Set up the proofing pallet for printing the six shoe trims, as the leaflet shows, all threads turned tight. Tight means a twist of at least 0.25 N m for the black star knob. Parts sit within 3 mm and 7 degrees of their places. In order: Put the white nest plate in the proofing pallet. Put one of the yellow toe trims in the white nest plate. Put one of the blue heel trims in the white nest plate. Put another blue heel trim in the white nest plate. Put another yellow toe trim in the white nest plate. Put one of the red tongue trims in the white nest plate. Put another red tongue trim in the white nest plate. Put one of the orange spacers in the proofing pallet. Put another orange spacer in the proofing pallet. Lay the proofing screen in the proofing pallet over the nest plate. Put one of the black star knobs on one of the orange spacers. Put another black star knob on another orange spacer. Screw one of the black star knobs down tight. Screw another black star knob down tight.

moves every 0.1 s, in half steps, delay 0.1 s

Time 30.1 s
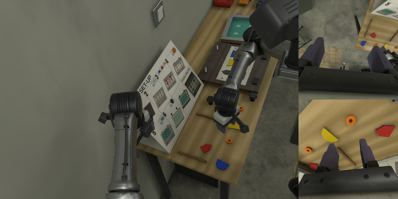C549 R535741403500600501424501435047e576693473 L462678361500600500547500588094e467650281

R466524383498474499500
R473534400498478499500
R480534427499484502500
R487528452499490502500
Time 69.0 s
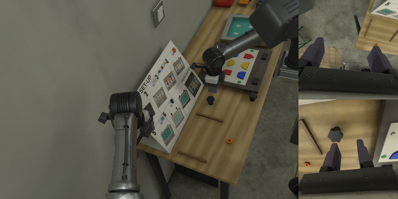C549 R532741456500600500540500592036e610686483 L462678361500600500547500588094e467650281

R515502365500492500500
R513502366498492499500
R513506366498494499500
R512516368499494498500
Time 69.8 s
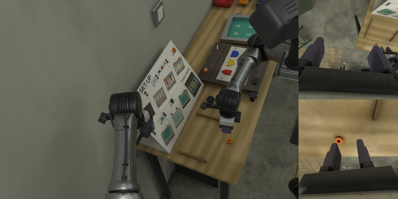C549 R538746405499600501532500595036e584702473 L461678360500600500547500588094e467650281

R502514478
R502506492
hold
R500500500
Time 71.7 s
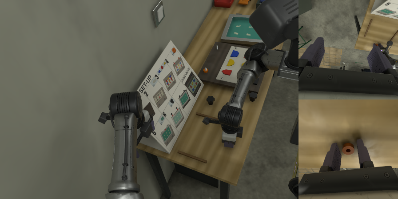C549 R539760398500600500531500595035e582710468 L462678361500600500547500588094e467650281

hold
hold
hold
R500498500
R500484500
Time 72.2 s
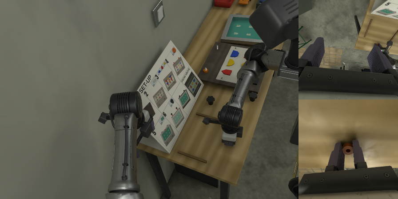C549 R539760398500600500531500595021e582710468 L462678361500600500547500588094e467650281

R499466502
R500432508
R501400517e489446522
R502398551
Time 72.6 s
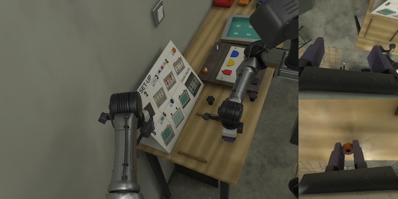C549 R539750399499600500531501595021e582708469 L462678360500600500547500588094e467650281

R506422593501500498500
R510458626
R513482639
R510498641
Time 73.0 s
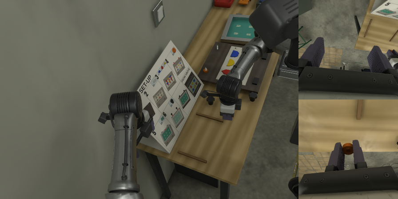C549 R540736419500600500531500595021e592694478 L462678361500600500547500588094e466650281

R510500643
R510500643
R511500645
R510500643e563466504
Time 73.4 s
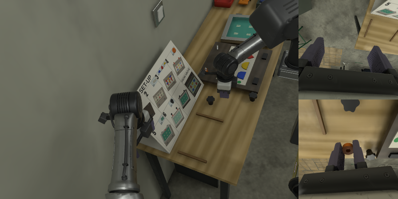C549 R542736448500600499531501595021e614685483 L462678361500600500547500588094e466650281

R510500643e549470502
R510500643e535478500 Le501496496
R510500643e525486499
R510500643
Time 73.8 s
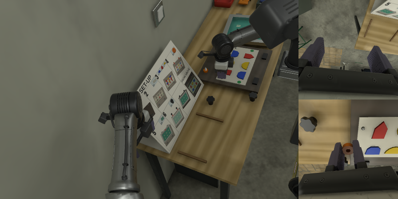C549 R544736477500600499531501595021e624679483 L462678361500600500547500588094e467650281

R510502643
R510502643
R508500642
R508500642
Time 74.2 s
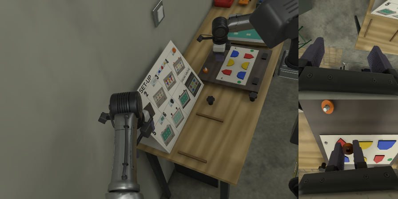C549 R547736506500600499531501595021e625679483 L462678361500600500547500588094e467650281

R508502642
R508514628
R505528608e424512496
R502538570
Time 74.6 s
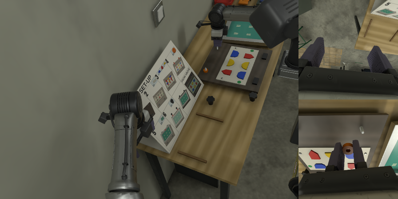C549 R549737534500600499531501595021e614681484 L462678361500600500547500588094e467650281

R499540531
R496530505
hold
hold
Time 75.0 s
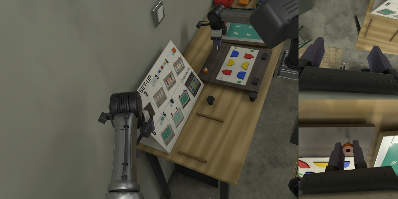C549 R549744541500600500531500595021e605684483 L462678360500600500547500588094e467650281

hold
R501502498
R501504498
R500508500
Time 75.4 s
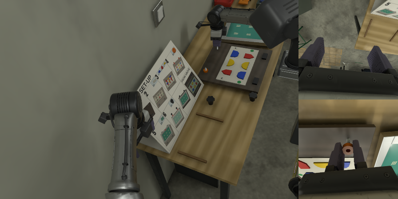C549 R549744540500600500531500595021e605684483 L462678361500600500547500588094e467650281

R500510500
R500512500
R500512500
R498512499
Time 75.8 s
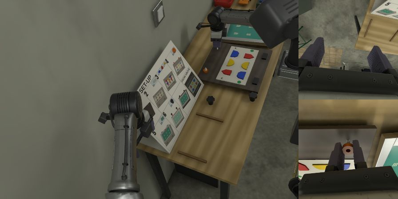C549 R549746540500600500531500595021e605685483 L462678361500600500547500588094e467650281

R498510499
R500512500
R500512500
R500512500
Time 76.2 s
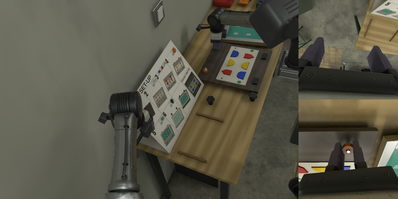C549 R549749540500600500531500595021e604686482 L462678361500600500547500588094e467650281

R500512500
R500512500
R500512500
R500510500
